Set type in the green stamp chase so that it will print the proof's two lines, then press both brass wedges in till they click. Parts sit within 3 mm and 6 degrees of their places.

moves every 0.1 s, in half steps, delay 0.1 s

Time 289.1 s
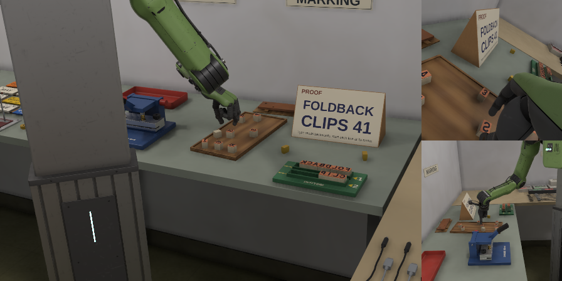C524 R499688707505599510590500456017t515524624i516569626m506543574r490540566e486626642

R505510497
R510520492500498500500
R508524494498498501500
R503524497495500503500
R499522502495500503500
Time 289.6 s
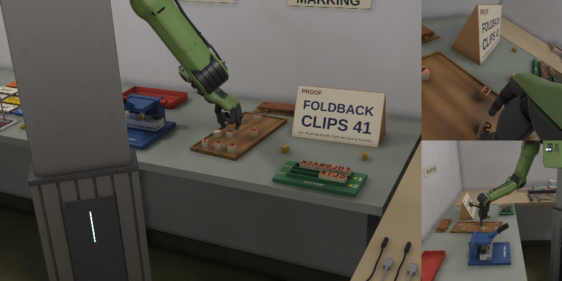C524 R500693706504600509590500457017t515524624i516569626m506543574r490540566e486627642

R499520502495500503500
hold
R500504500
R500500500
Rt500504500i499494499
hold
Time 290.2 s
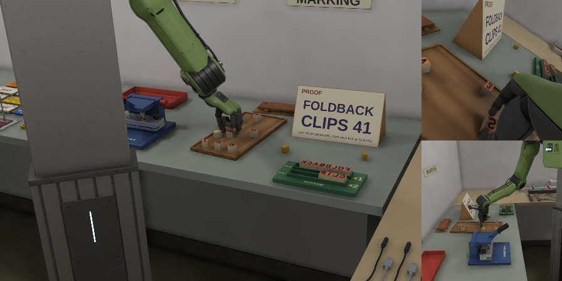C524 R500695706503600507590500457017t515524624i516569626m506543574r490540566e484628643

Rt500504500i500495500
Rt500504500i500496500
Ri500496500
Rt500501500i500498500
Rt500504499i501494499m500500499r500500499
Rt501509498i502490497m500500497r500500497
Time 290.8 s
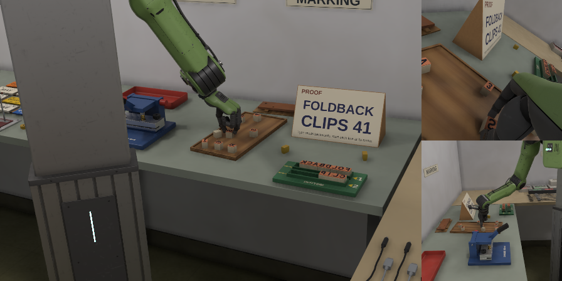C524 R500695706503600507590500457010t515529624i515563626m506543574r490540566e484628643

Rt501511497i502489496
Rt501513497i502488497m500500497r500500497
Ri501489497m500500497r500500497
Rm500500497
Rm500500497r500500497
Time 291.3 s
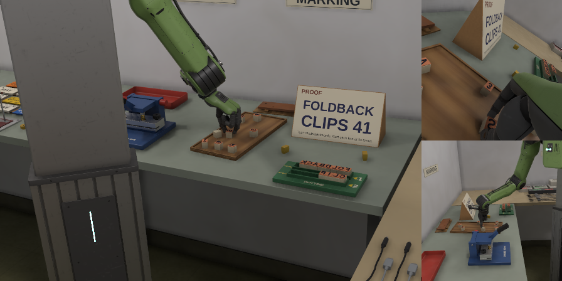C524 R500695706503600507590500457008t515530624i515562626m506544569r490540561e484628643

R500492500
R498476499501500496500m500500497r500501497
R499460504503502495500
R498450516508506494500m500500497
R497454543510518494500m500501498r500501499
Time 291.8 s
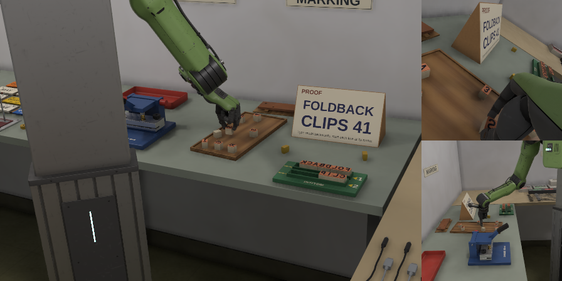C524 R500690707505600508590499456008t515530624i515562626m506544565r490541557e486626643

R496462578509532496500
R497472603508542500500
R497476611505544503500
R497482596503540505500
R497490574503532505500
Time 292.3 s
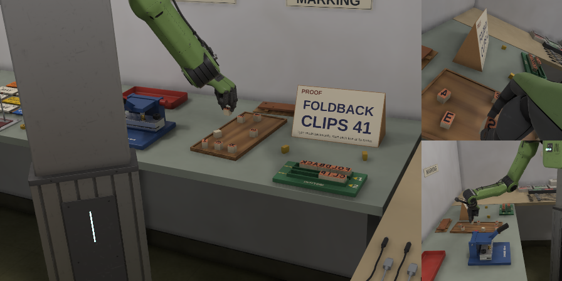C524 R500681729509599513572502430008t515530624i515562626m506545564r490542556e477627670

R496496545503520503500
R499498518
R499500504500502500500
hold
hold
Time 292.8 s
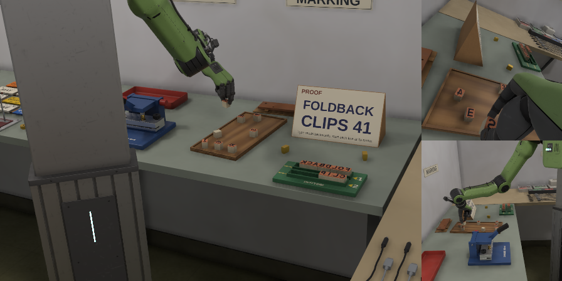C524 R499680737509599513562504422008t515530624i515562626m506545564r490542556e475625678

hold
B500500498
B500500491
B500500480
R501500498 B500500467
R502500499 B500500457
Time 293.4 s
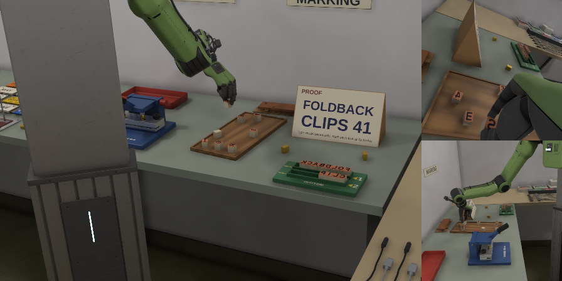C524 R503680734509599512559504420008t515530624i515562626m506545564r490542556e477625674

B500500447
B500500439
R501500498 B500500432
B500500427
B500500422
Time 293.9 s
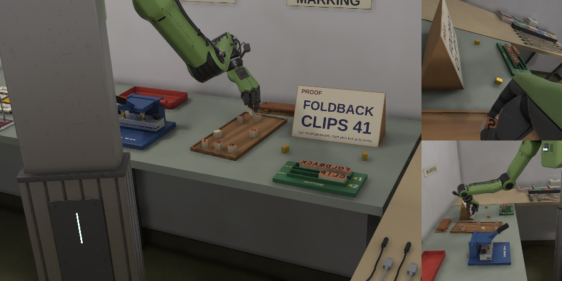C524 R523681713512599510544504410008t515530624i515562626m506545564r490542556e486625661

B500500418
B500500416
B500500416
B500500418
B500500421
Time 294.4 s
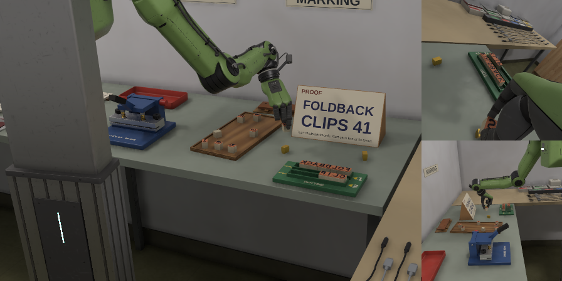C524 R546681669514599506513504401008t515530624i515562626m506545564r490542556e495625629

B500500425
B500500431
B500500439
B500500448
R499498502 B500500457
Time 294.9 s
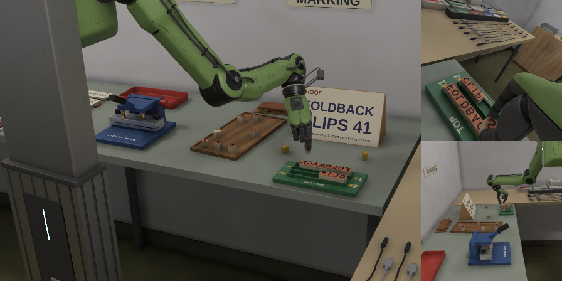C524 R554681631515599502488504401008t515530624i515562626m506545564r490542556e494625606

B500500467
B500500478
B500500489
R499498502
hold
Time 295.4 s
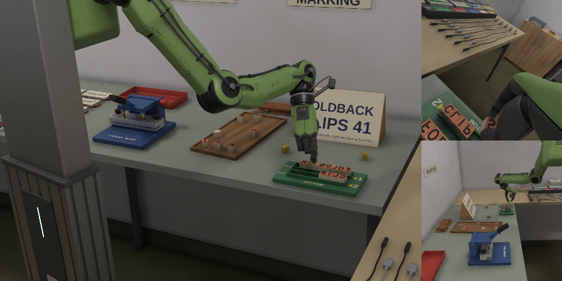C524 R554681618515599501479504402008t515530624i515562626m506545564r490542556e493625600

hold
R498500499
hold
hold
hold
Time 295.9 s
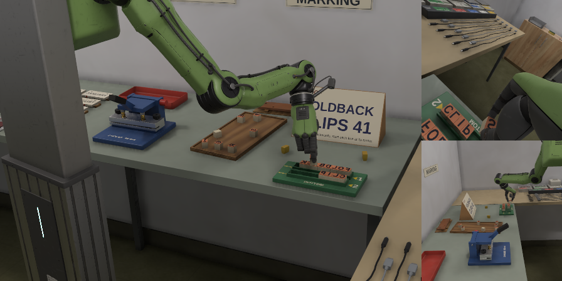C524 R554680618515599501479504402008t515530624i515562626m506545564r490542556e493625600

R503506503499510502500
R509512505497520505500
R514518508495530509500
R512522509495536509500
R506518508494532507500
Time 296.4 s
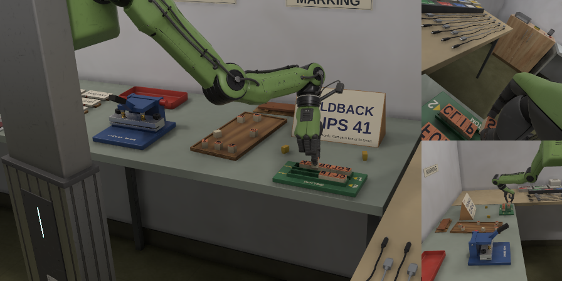C524 R556684619510599496461500408008t515530624i515562626m506545564r490542556e499621610

R501510504496524507500
R498504499497514503500
hold
hold
hold
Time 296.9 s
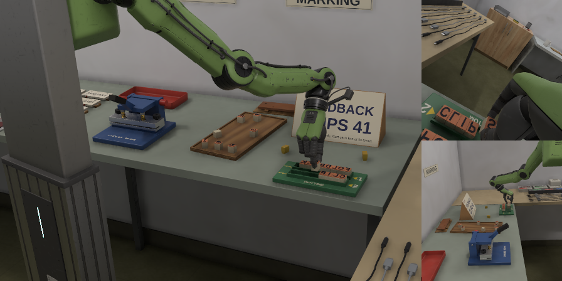C524 R556686619507600493450497413008t515530624i515562626m506545564r490542556e503617616

hold
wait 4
R499504502
R500510506502500501500
R500518506
R499522502502500499500
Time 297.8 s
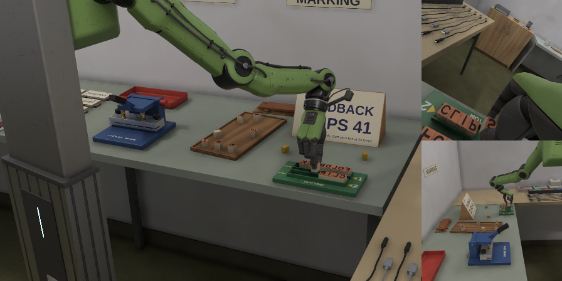C524 R556688620506600494450498413008t515530624i515562626m506545564r490542556e503616617

R501522498502500499500
R501518498
R502516501502500501500
R502514501502500501500
R502510499
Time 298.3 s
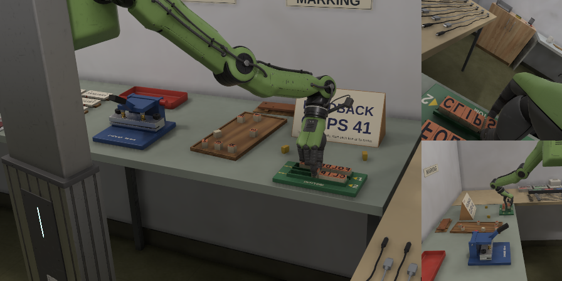C524 R556692620507600496450500413009t515530624i515562626m506545564r490542556e504615619

R505506497502500499500
hold
hold
R500500500500500500500
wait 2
Rt501509498i501491498m500500499r500501500
Rt500503499i500497499
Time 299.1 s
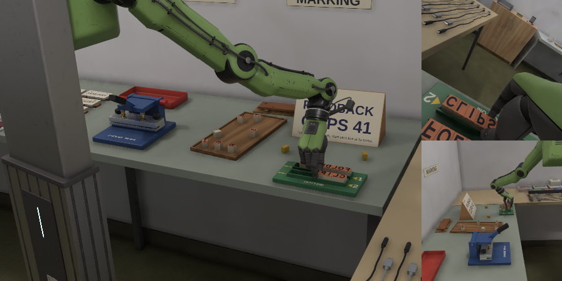C524 R557693620507600497450501413009t515530624i515562626m506545564r490542556e505614620

Rt500499500i500501500m500500501r500499500
Rt500498500i500502500m500500501r500499500
Rt500497500i500503500
Rt500496500i500503500
Rt500498500i499504500m500500501r500500502
Rt501500500i500502500m500498504r500499505
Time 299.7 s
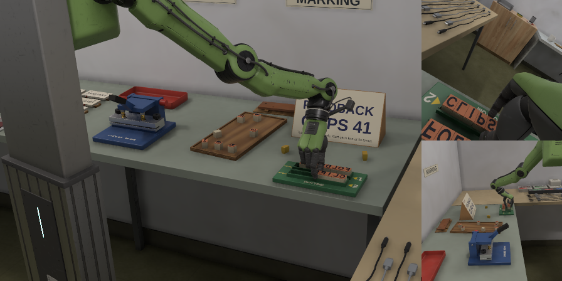C524 R557693620507600497450501413016t515525624i515567626m507545564r490542557e505614620

R500496500t500499500i500503500m500498505r500499505
R500484500498500499500m500498505r500499506
R499470498495498497500m500501506r500499505
R495462488494490498500m500501504
R488460476496478499500m500501503
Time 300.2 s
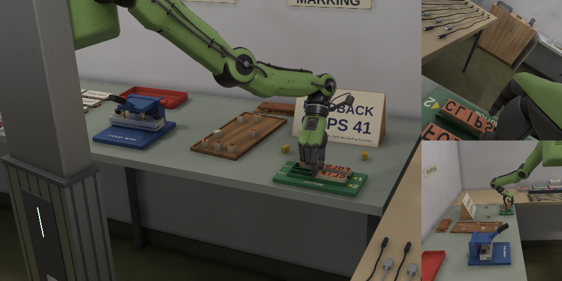C524 R557688619508599494452499412017t515524624i515570626m507543572r490540565e502617615

R474472458495462503500i500499499r500500501
R461488444497450505500
R453498438496444507500
R448498438494444507500
R445498442494446507500
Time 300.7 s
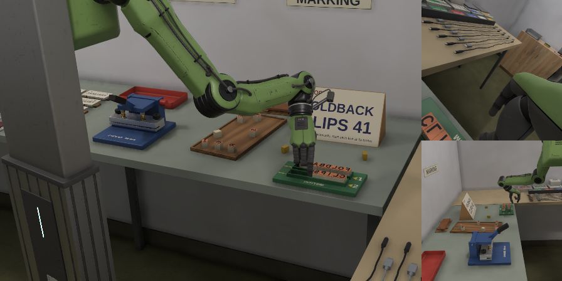C524 R547684605507600494493494400017t515524624i515569625m507543574r490540566e488626589

R448498447494450507500
R455500459497458505500
R468500471497468505500
R483500485
R495500497
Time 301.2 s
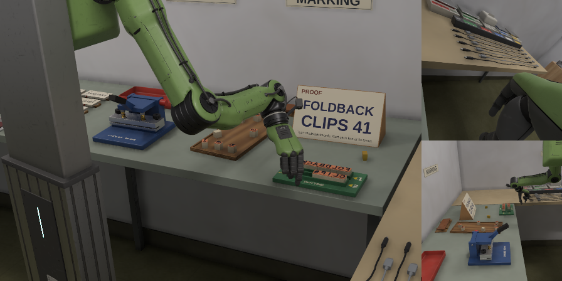C524 R537684595505600492526491404017t515524624i515569625m507543574r490540566e479625571

R499500502500500500500
hold
R500500500
B500500504
B500500512
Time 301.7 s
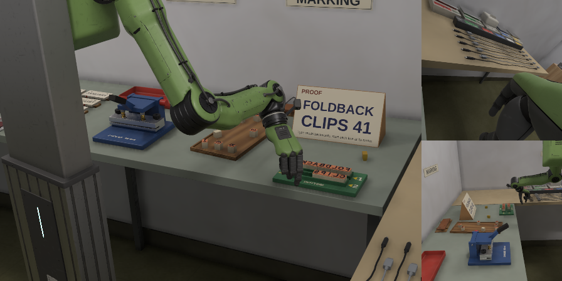C524 R537684596505600492527491404017t515524624i515569625m507543574r490540566e479625570

B500500523
B500500532
B500500540
B500500548
R499500502 B500500556
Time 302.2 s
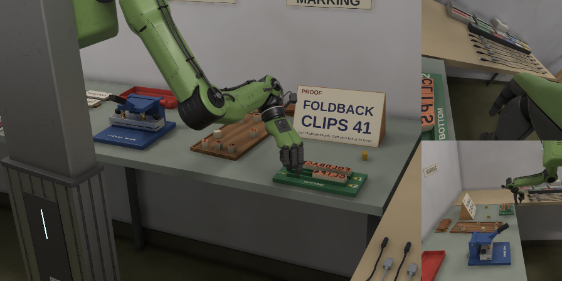C524 R539684612506600493538491408017t515524624i515569625m507543574r490540566e484625580

B500500563
B500500569
R499498502 B500500575
R499498502500498500500 B500500579
B500500581
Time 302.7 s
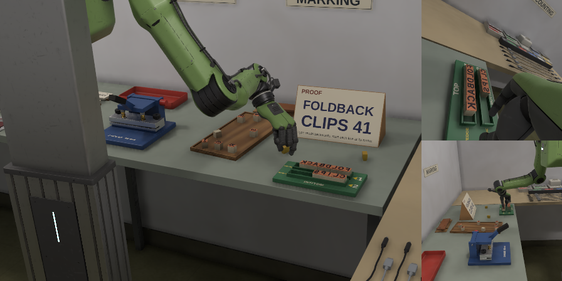C524 R536684648507600494560491420017t515524624i515569625m507543574r490540566e491625603

B500500584
B500500586
B500500586
B500500586
B500500585
